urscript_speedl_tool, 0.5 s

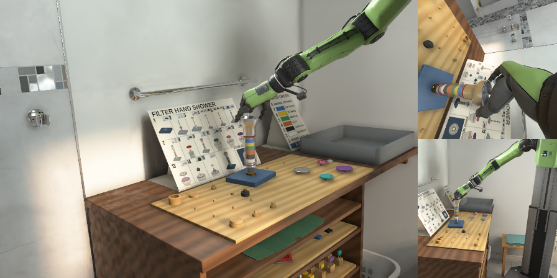R 126 198 1238, -23 75 62, -94 0 -35, 52, tips 15 1 125, 15 93 125, 7 43 74, -10 41 66. Base. Camera 427, -1 21 98, 100 6 0

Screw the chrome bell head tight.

speedl(in_tool([0.000, 0.000, 0.000, 0.00, 0.00, 0.00]), a=5)
rq_move(182)
set_thumb([0.002, 0.027, 0.000])
set_index([0.002, -0.029, 0.000])
set_middle([0.000, 0.000, -0.002])
set_ring([0.000, 0.000, -0.003])
set_base([0.000, 0.000, 0.000])
